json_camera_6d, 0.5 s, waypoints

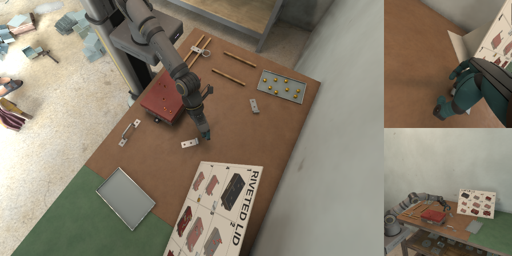R 46 10 712, 6 31 95, 34 89 -31, 25, tips 13 12 91, 13 64 91, 5 37 62. Base. Camera 702, -1 -35 -94
{"arm": {"position": [0.046, 0.010, 0.712], "rotation": [0.940, -0.338, 0.053, 0.337, 0.888, -0.313], "gripper": 0.025, "thumb": [0.013, 0.012, 0.091], "index": [0.013, 0.064, 0.091], "middle": [0.005, 0.037, 0.062]}, "base": [0.000, 0.000, 0.000]}

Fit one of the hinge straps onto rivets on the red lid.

{"arm": {"position": [0.015, 0.052, 0.711], "rotation": [0.968, -0.236, 0.081, 0.250, 0.908, -0.337], "gripper": 0.019, "thumb": [0.013, 0.015, 0.091], "index": [0.014, 0.062, 0.092], "middle": [0.005, 0.037, 0.062]}, "base": [0.000, -0.001, 0.000]}
